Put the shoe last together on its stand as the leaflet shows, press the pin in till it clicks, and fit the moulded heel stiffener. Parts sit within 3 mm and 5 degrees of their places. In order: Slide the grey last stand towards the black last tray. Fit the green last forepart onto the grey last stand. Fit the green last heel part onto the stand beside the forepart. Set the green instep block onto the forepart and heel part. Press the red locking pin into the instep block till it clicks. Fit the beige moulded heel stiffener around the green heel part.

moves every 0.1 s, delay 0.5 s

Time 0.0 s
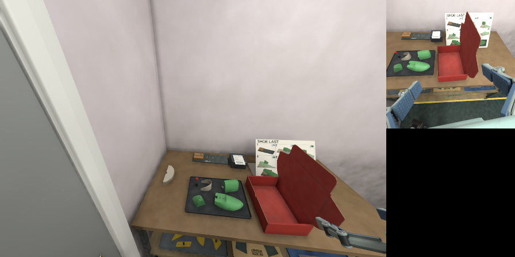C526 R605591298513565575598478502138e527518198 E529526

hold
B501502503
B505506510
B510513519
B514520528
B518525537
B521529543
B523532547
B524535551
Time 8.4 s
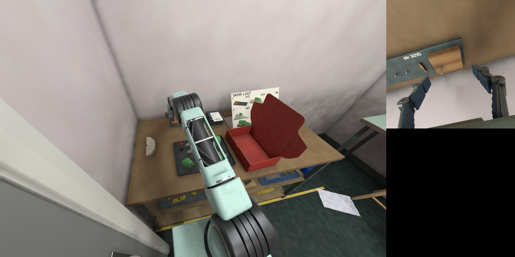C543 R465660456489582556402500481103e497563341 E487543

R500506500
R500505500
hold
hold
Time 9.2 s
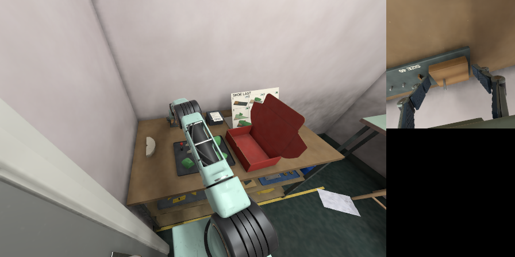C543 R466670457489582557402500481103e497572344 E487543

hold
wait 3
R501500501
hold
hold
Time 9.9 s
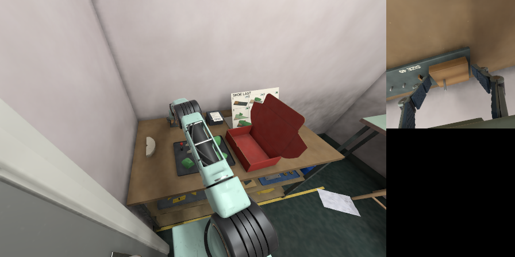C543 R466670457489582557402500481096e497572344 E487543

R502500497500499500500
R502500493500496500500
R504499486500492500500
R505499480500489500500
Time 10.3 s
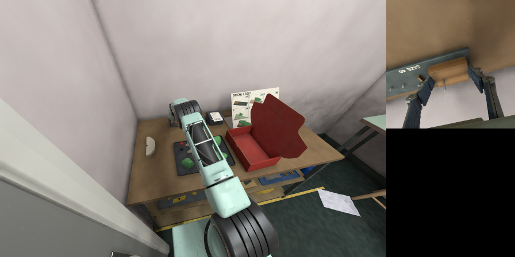C543 R466670457489582556402500481083e497572344 E487543

R505498476499486499500
R506498474498485499500
R506497473498484499500
R506496473499484500500
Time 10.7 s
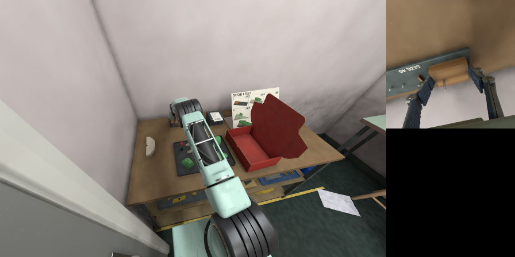C543 R466670455487581557402500478083e498570343 E487543

R505496476499485501500
R503495479499486501500
R501495484500489501500
R499495489499492499500
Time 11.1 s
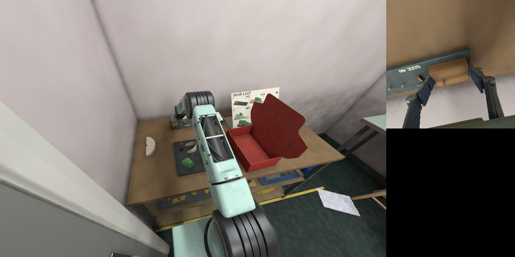C543 R469670447478581554407501462083e507561343 E487543

R497495495499496500500
R495495499500498500500
hold
hold
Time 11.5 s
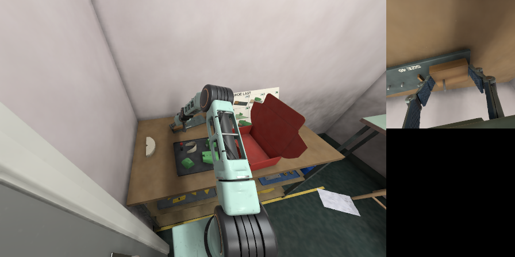C543 R472671439470581550415500448084e521557344 E487543

R497497499500499501516
R499499500500500500500
hold
hold
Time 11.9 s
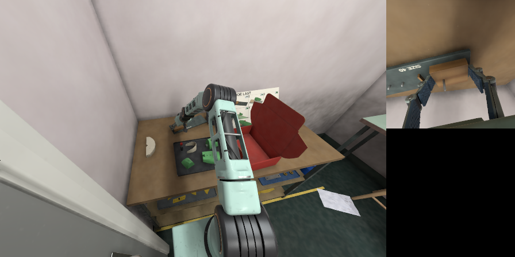C543 R472671438469582548416500446084e523557344 E487543

hold
hold
hold
hold
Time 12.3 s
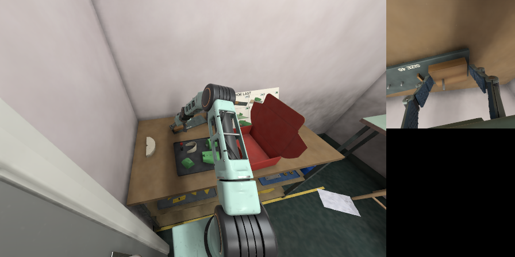C543 R472670439470582548416501446096e523556345 E487543

R500487500500500500506
R500472499
R501458497501498499500
R504455493502496497500
R513460481505492493500
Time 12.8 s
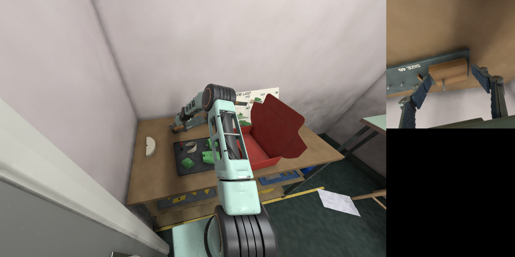C543 R472671439470582548416501446100e523557345 E487543

R522470466507488488500
R529482455507486484500
R532490450507485481500
R534495447505484478500
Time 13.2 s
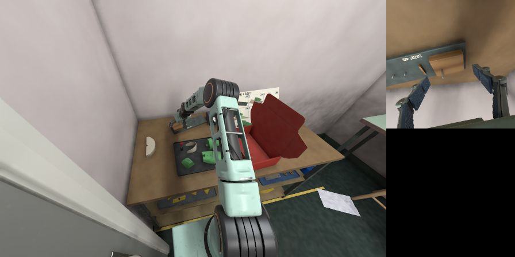C543 R473660438469582548416501445106e524549341 E487543

R535498446502484476500
R535500447499485474500
R536501447497485472500
R535502449495486472500
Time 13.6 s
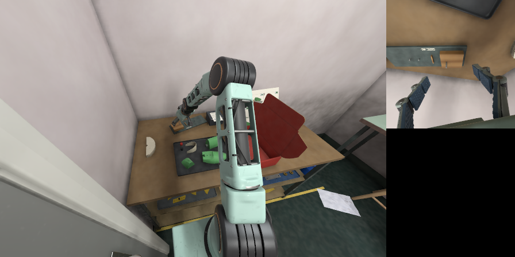C543 R481646425475582552428520433106e526531328 E487543

R535503449493487471500
R532504453491489472500
R532505455489489471500
R532507459488490471500e475505489
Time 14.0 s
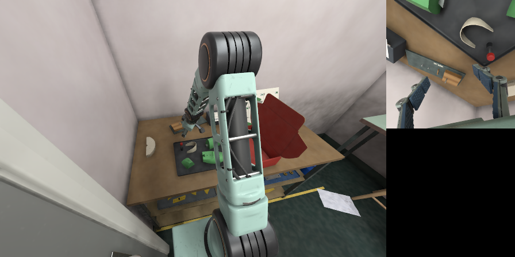C543 R497644401491585552457544421106e515517311 E487543

R530509464488492473500e477509497
R525513474489494478500e476514506
R519516483490495483500e476518512
R512517492493497490500
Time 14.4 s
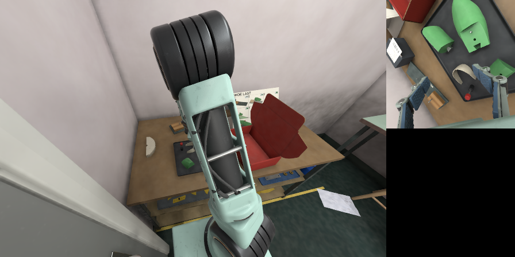C543 R512645379516588545493546412106e500513296 E487543

R507515499497499495500
R504509501
hold
hold
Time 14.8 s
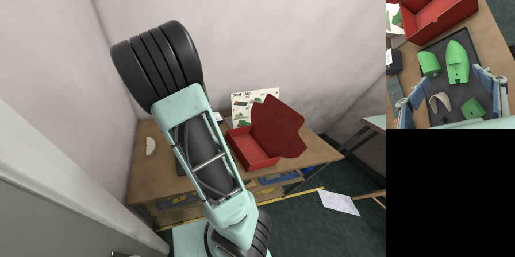C543 R524649364544583534520529406106e490517294 E487543

hold
R505510505
R509519509
R510521510
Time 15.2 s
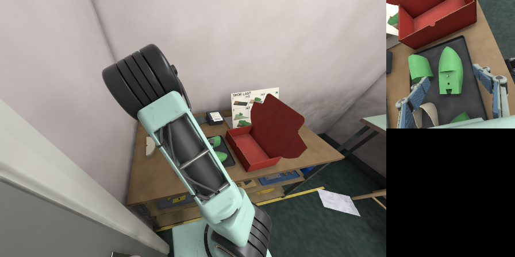C543 R528655362551580531525520405106e483523298 E487543

R508518508
R506516506
R505516505
R503514504
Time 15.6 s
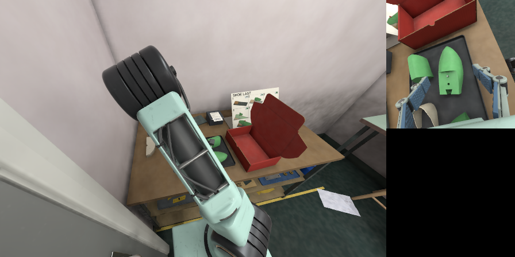C543 R529656363551580531525521405106e482525300 E487543

R503510503
R502507502
R501504501
R500502500
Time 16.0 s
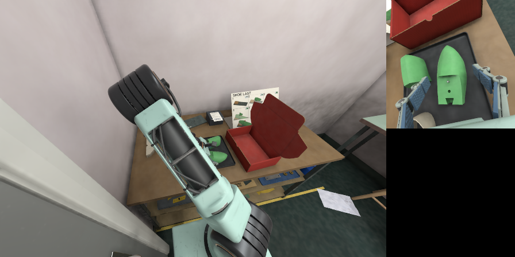C543 R532665367551580531525520405106e477533306 E487543

R500501500
hold
hold
R500500500500501500466
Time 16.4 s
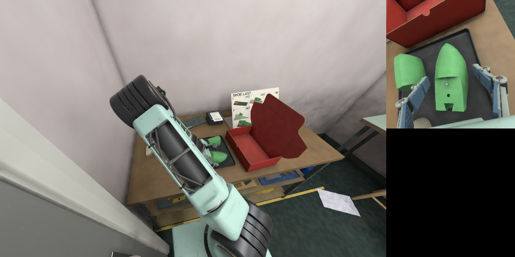C543 R534670368551580531525520405106e474539309 E487543

hold
hold
hold
hold
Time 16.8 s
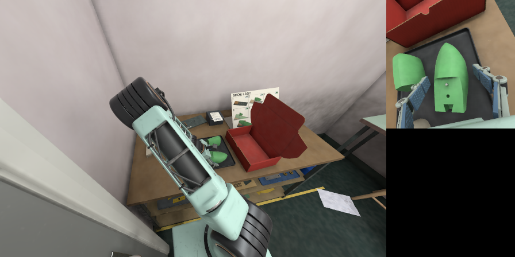C543 R534670368551580531525520405106e473540309 E487543

hold
hold
hold
R500489500
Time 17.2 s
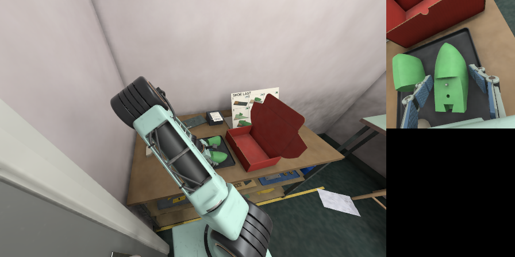C543 R534670368552580530524521405085e474539310 E487543

R500476501500499501500
R499463505501497504500
R495454512502495506500
R490453524503493508500
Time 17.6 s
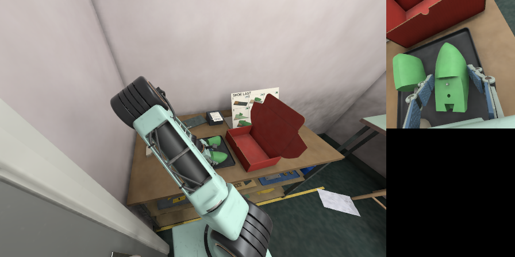C543 R534670369552580531524521405082e474539310 E487543

R486457536503492509500
R483466545503492508500
R481474551504491507500
R479481554504491505500
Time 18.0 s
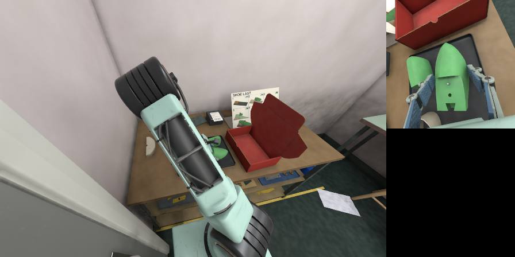C543 R533659370547582533526522406081e482529306 E487543

R479486554503492504500
R478490556503493503500
R479495555503493502500
R478498556503493500500
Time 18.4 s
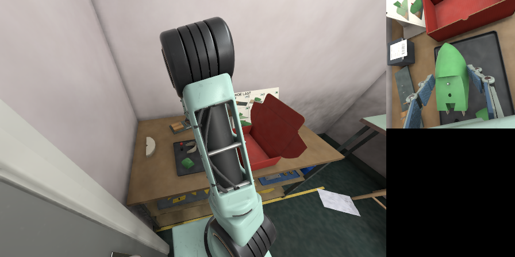C543 R527642386533585540534529411081e503515302 E487543

R479502556502493498500
R479506555502494497500
R479510555502494496500
R480517554501495494500
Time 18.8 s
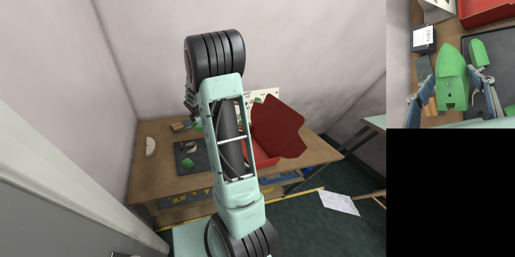C543 R518636410524586546542534416081e510518311 E487543

R482523549500495492500
R484529541500496492500
R488531530501497492500
R492530519501497493500
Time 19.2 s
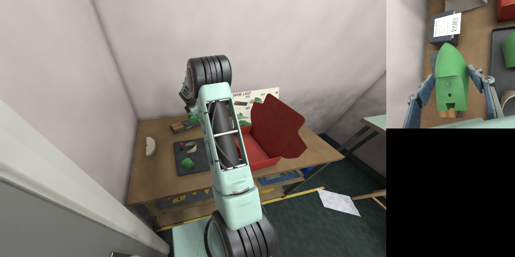C543 R509638434523584549551533421081e511531326 E487543

R496525510500498495500
R498520504500499497500
R498515501
R498508500
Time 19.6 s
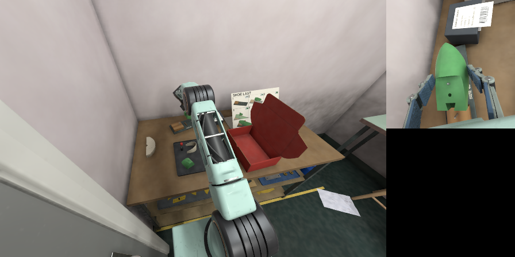C543 R502648454529582549559525423081e506555341 E487543

hold
hold
hold
hold
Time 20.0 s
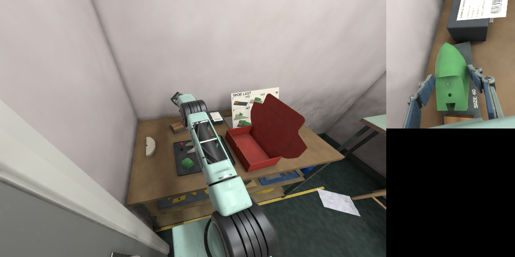C543 R500659458534581549562520424081e502572345 E487543

R500500500
R500502501499501499500
R500504501498502499500
R499505501498502499500
R500504500
R500504500
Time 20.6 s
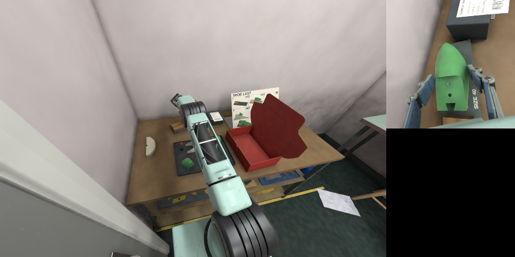C543 R500660458533580549562520424081e502573346 E487543

R500504500
R500504500500501500500
R500505500
R500505500
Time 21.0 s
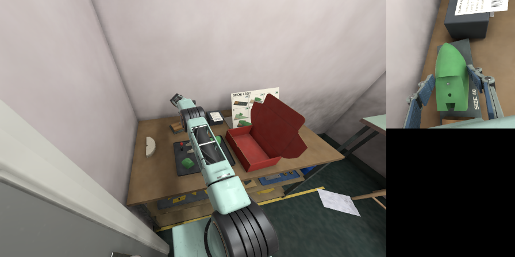C543 R500663459536581546560517422081e501580347 E487543

R500504500
R500504499
R501505499
R501505499
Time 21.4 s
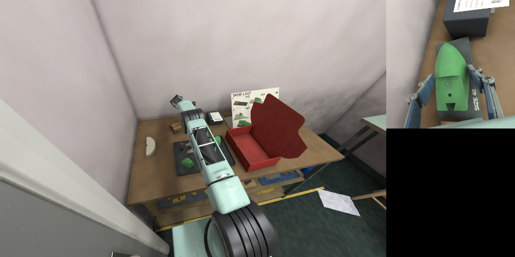C543 R500665459536581546560517422081e501582347 E487543

R501505500
hold
hold
R501499500
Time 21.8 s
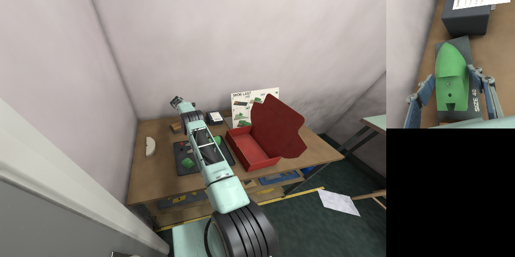C543 R500667459536581546560517422081e501584347 E487543

R501494500
R501489500
R501486500
R500489500
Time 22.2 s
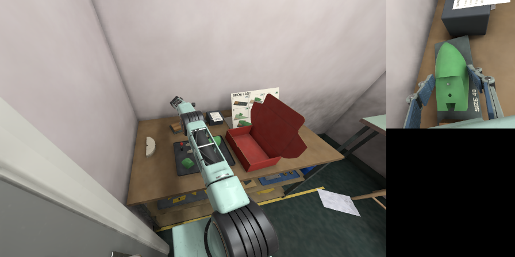C543 R500667459537581546560517422081e501585348 E487543

R499493500
hold
hold
hold
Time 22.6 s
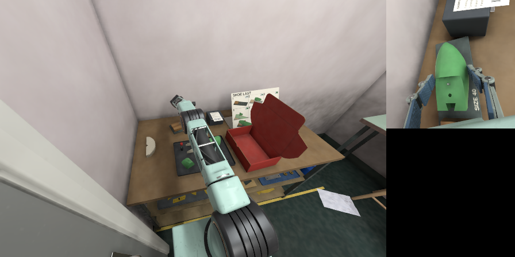C543 R500664459536581546560517422081e501583347 E487543

hold
R500499500499499501500
R500501500
R501503500499500501500
